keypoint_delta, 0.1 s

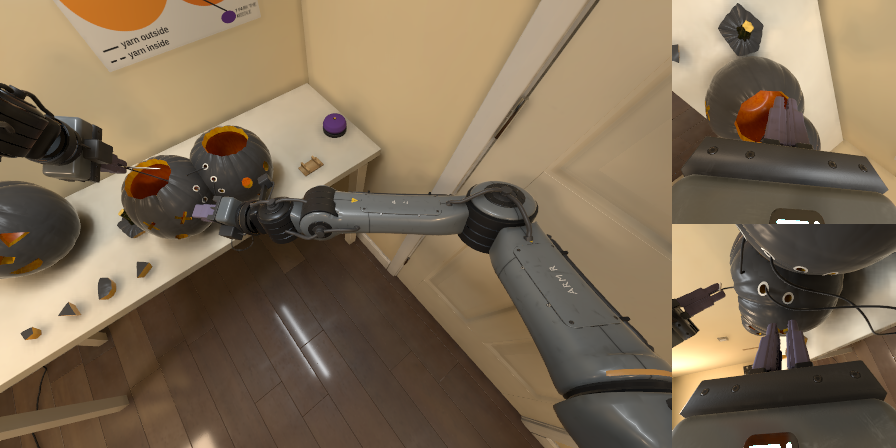R -290 495 282, -91 33 26, 38 92 14, 13. L -442 410 342, -14 90 42, 1 -42 91, 4. Base. Camera 631, 0 89 46, 100 0 0

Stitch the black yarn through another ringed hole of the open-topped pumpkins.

R492504507500500500500500500 L501508503495497501487492510 B500500500
